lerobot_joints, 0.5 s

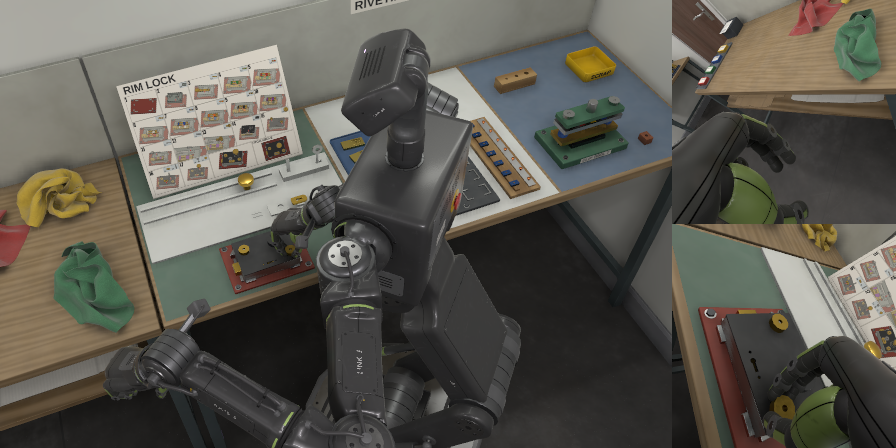R joints 20 19 -70 133 -11 -109 70, 294 -23 872, 1 1 -100, 100 -4 1, 13, tips 18 32 123, 24 56 125, 6 63 126, -10 43 56, -22 42 51. L joints 87 118 -74 123 95 -64 6, 300 486 1100, 0 -1 -100, -100 0 0, 36, tips 15 -21 125, 24 -72 126, 6 -72 126, -10 -40 66, -22 -39 60. Torso joints 470. Base. Camera -233 861 2169, 27 -59 -76, -92 -39 -2
{"right_j1.pos": 19.6, "right_j2.pos": 19.0, "right_j3.pos": -69.9, "right_j4.pos": 132.8, "right_j5.pos": -11.2, "right_j6.pos": -109.3, "right_j7.pos": 69.5, "right_grip.pos": 13, "right_thumb_x.pos": 17.7, "right_thumb_y.pos": 32.1, "right_thumb_z.pos": 123.3, "right_index_x.pos": 24.2, "right_index_y.pos": 56.3, "right_index_z.pos": 124.8, "right_middle_x.pos": 5.8, "right_middle_y.pos": 63.5, "right_middle_z.pos": 125.9, "right_ring_x.pos": -10.0, "right_ring_y.pos": 42.5, "right_ring_z.pos": 55.9, "right_little_x.pos": -21.8, "right_little_y.pos": 41.7, "right_little_z.pos": 50.7, "left_j1.pos": 86.8, "left_j2.pos": 118.5, "left_j3.pos": -73.5, "left_j4.pos": 123.4, "left_j5.pos": 95.2, "left_j6.pos": -63.5, "left_j7.pos": 6.5, "left_grip.pos": 38, "left_thumb_x.pos": 15.5, "left_thumb_y.pos": -20.7, "left_thumb_z.pos": 124.8, "left_index_x.pos": 24.2, "left_index_y.pos": -72.0, "left_index_z.pos": 125.5, "left_middle_x.pos": 6.1, "left_middle_y.pos": -72.3, "left_middle_z.pos": 125.5, "left_ring_x.pos": -9.8, "left_ring_y.pos": -40.2, "left_ring_z.pos": 65.9, "left_little_x.pos": -21.5, "left_little_y.pos": -39.3, "left_little_z.pos": 59.6, "t1.pos": 469.8, "forward.pos": 0.0, "left.pos": 0.0, "turn_left.pos": 0.0}

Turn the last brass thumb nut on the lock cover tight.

{"right_j1.pos": 19.6, "right_j2.pos": 18.9, "right_j3.pos": -70.1, "right_j4.pos": 133.0, "right_j5.pos": -12.1, "right_j6.pos": -110.8, "right_j7.pos": 69.6, "right_grip.pos": 0, "right_thumb_x.pos": 17.3, "right_thumb_y.pos": 33.3, "right_thumb_z.pos": 123.0, "right_index_x.pos": 23.7, "right_index_y.pos": 55.9, "right_index_z.pos": 124.3, "right_middle_x.pos": 5.9, "right_middle_y.pos": 61.7, "right_middle_z.pos": 125.3, "right_ring_x.pos": -10.5, "right_ring_y.pos": 42.1, "right_ring_z.pos": 56.4, "right_little_x.pos": -21.4, "right_little_y.pos": 41.7, "right_little_z.pos": 50.6, "left_j1.pos": 86.8, "left_j2.pos": 118.5, "left_j3.pos": -73.4, "left_j4.pos": 123.6, "left_j5.pos": 95.1, "left_j6.pos": -63.6, "left_j7.pos": 6.7, "left_grip.pos": 38, "left_thumb_x.pos": 15.5, "left_thumb_y.pos": -20.7, "left_thumb_z.pos": 124.8, "left_index_x.pos": 24.2, "left_index_y.pos": -72.1, "left_index_z.pos": 125.6, "left_middle_x.pos": 6.1, "left_middle_y.pos": -72.1, "left_middle_z.pos": 125.5, "left_ring_x.pos": -9.8, "left_ring_y.pos": -40.3, "left_ring_z.pos": 65.4, "left_little_x.pos": -21.4, "left_little_y.pos": -39.3, "left_little_z.pos": 59.3, "t1.pos": 469.8, "forward.pos": -0.1, "left.pos": -0.1, "turn_left.pos": 0.0}
